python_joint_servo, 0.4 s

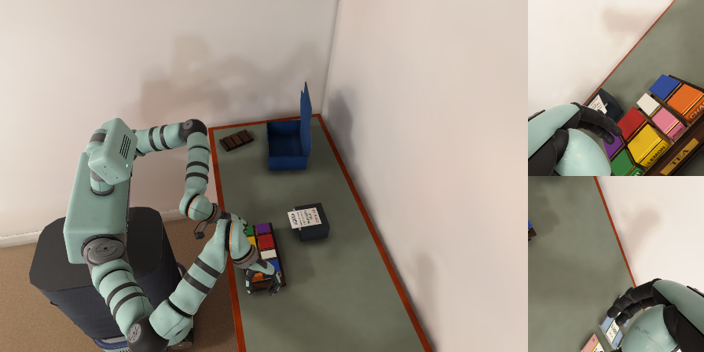R joints 100 89 -52 103 121 -131 72, 535 -401 1052, -20 -43 -88, 98 -6 -19, 40, tips 13 13 104, 20 65 105, 5 66 105. L joints 127 20 -82 94 105 -109 139, 486 -133 929, 4 2 -100, -100 -1 -4, 57, tips 12 -5 105, 20 -74 105, 6 -74 105. Torso joints 126. Base. Camera 478 -786 1956, 12 65 -75, 98 -18 0
right.servo_j([1.740, 1.556, -0.899, 1.793, 2.117, -2.286, 1.252])
right.gripper.move(0.040)
right.move_thumb(0.013, 0.013, 0.104)
right.move_index(0.020, 0.065, 0.105)
right.move_middle(0.005, 0.066, 0.105)
left.servo_j([2.215, 0.342, -1.439, 1.647, 1.837, -1.894, 2.419])
left.gripper.move(0.057)
left.move_thumb(0.012, -0.005, 0.105)
left.move_index(0.020, -0.074, 0.105)
left.move_middle(0.006, -0.074, 0.105)
torso.move(0.126)
base.move(0.000, 0.000, 0.000)

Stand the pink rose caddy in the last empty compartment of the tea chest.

left.servo_j([2.227, 0.363, -1.443, 1.685, 1.864, -1.903, 2.441])
